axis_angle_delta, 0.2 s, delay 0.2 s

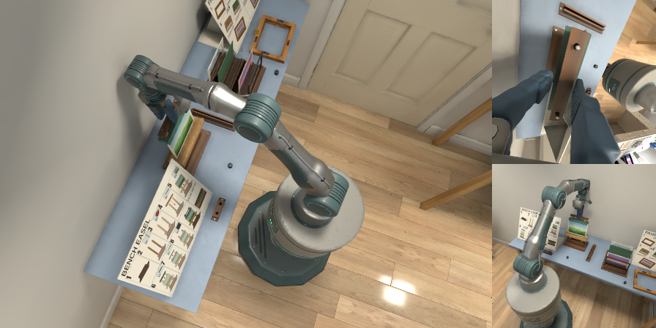R 542 -291 288, -29 12 -95, -88 36 32, 36. Base. Camera 427 320 1525, -10 -33 -94, -99 5 9

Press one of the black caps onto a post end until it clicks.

position: -0.1 -0.1 2.0; rotation: -0.07 -0.31 -0.95 0.5; gripper: 3.4
